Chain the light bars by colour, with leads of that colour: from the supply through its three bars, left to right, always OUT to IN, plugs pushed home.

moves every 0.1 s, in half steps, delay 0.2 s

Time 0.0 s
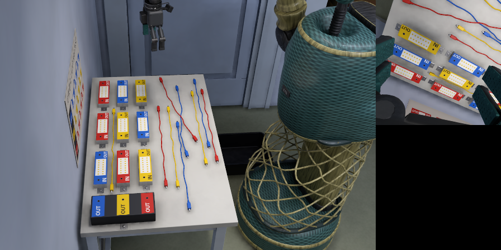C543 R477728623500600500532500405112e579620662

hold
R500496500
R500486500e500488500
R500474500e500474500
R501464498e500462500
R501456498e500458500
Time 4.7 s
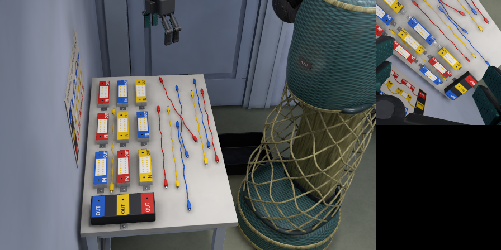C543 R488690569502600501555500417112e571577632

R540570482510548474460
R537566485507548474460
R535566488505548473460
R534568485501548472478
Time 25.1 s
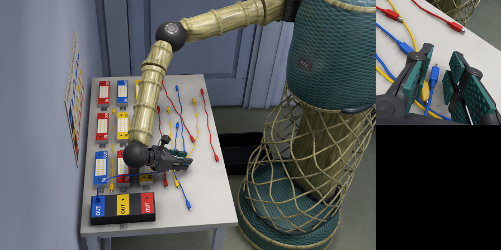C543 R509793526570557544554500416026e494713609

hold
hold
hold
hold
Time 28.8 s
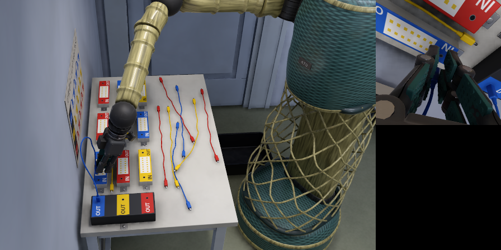C543 R440783508467594488536500407011e489683622

R503504497
R504508495
R505510497
R505508497498500499500
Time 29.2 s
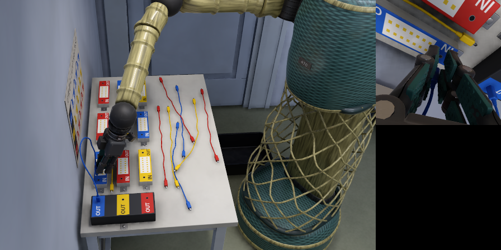C543 R440784507467594488536500407011e489684622

R505508497
R504508498
R501510498
R501510498
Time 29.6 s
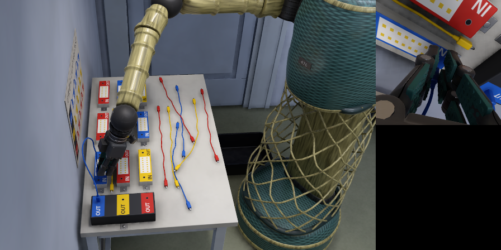C543 R441786507468594487535500407011e489685621

R501510498
R500510500
R500510500
R502510501
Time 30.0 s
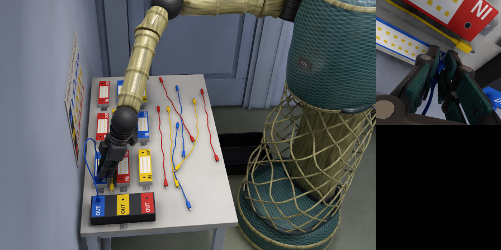C543 R441788507468594487536500407011e489686621

R502514501
R502516501
R502518501
R502520501
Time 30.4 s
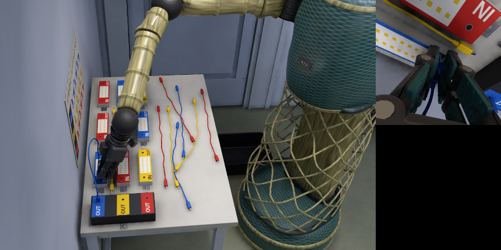C543 R441789507467593487535500406011e489687620

R502524501
R500528500
R500530500
R502528501
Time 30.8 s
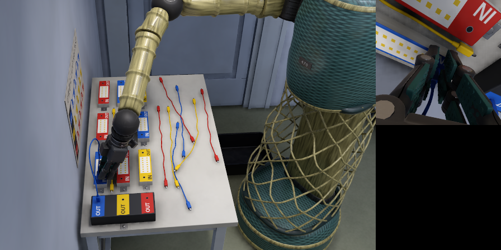C543 R441791507466593487535500406011e489688620

R502534501
R502538501
R502542501
R502544501
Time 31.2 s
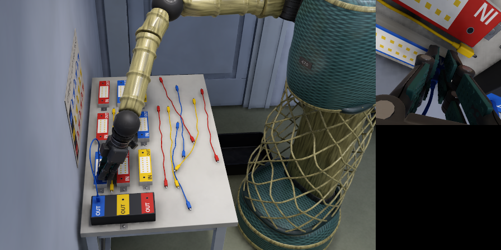C543 R441791507465593486535499406011e489688620

R502546501
R497504497500500500500
hold
hold
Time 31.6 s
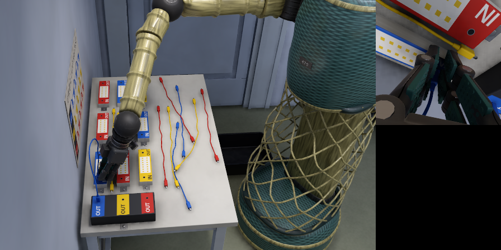C543 R441792507464592486535500406011e489687620

hold
hold
hold
R497508497
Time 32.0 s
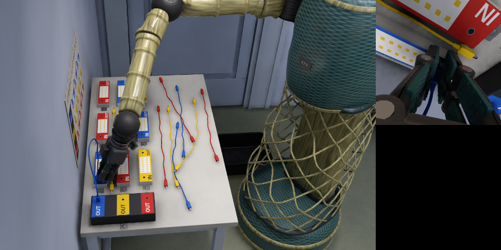C543 R441792507465593487535500406011e489687620

R497510497
hold
hold
R498502499500500500500
hold
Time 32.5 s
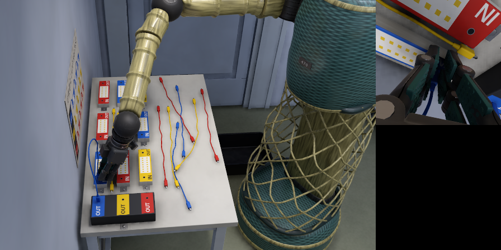C543 R441792507465593487535500406011e489687620

hold
hold
R500500500
hold
hold
